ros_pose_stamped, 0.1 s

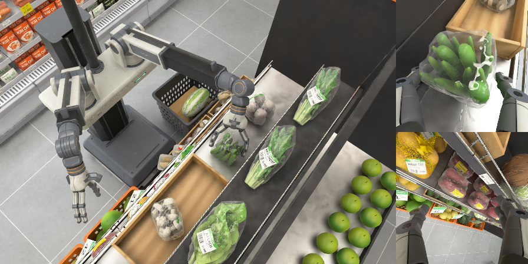R 526 -494 39, 53 -36 -77, 40 -69 60, 125, tips 0 -72 145, 12 71 147, -12 71 146. L 782 5 58, 31 -64 -70, -93 -35 -9, 112, tips 0 71 146, 12 -60 146, -12 -58 147. Camera 965 -473 1196, -25 36 -90, 77 63 3
right_pose: {position: {x: 0.5264, y: -0.4942, z: 0.0390}, orientation: {x: 0.895, y: 0.288, z: 0.209, w: 0.271}}
right_gripper: {position: 0.1255}
right_thumb: {thumb_x: 0.0000, thumb_y: -0.0718, thumb_z: 0.1453}
right_index: {index_x: 0.0115, index_y: 0.0708, index_z: 0.1468}
right_middle: {middle_x: -0.0115, middle_y: 0.0708, middle_z: 0.1465}
left_pose: {position: {x: 0.7823, y: 0.0054, z: 0.0579}, orientation: {x: 0.748, y: -0.538, z: 0.341, w: 0.185}}
left_gripper: {position: 0.1124}
left_thumb: {thumb_x: 0.0000, thumb_y: 0.0706, thumb_z: 0.1456}
left_index: {index_x: 0.0115, index_y: -0.0600, index_z: 0.1463}
left_middle: {middle_x: -0.0115, middle_y: -0.0578, middle_z: 0.1468}

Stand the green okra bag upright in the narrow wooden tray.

right_pose: {position: {x: 0.5263, y: -0.4943, z: 0.0390}, orientation: {x: 0.895, y: 0.288, z: 0.209, w: 0.271}}
right_gripper: {position: 0.1256}
right_index: {index_x: 0.0115, index_y: 0.0711, index_z: 0.1468}
right_middle: {middle_x: -0.0115, middle_y: 0.0713, middle_z: 0.1467}
left_pose: {position: {x: 0.7820, y: 0.0053, z: 0.0580}, orientation: {x: 0.748, y: -0.538, z: 0.341, w: 0.185}}
left_gripper: {position: 0.1084}
left_thumb: {thumb_x: 0.0000, thumb_y: 0.0671, thumb_z: 0.1461}
left_index: {index_x: 0.0115, index_y: -0.0594, index_z: 0.1470}
left_middle: {middle_x: -0.0115, middle_y: -0.0522, middle_z: 0.1467}
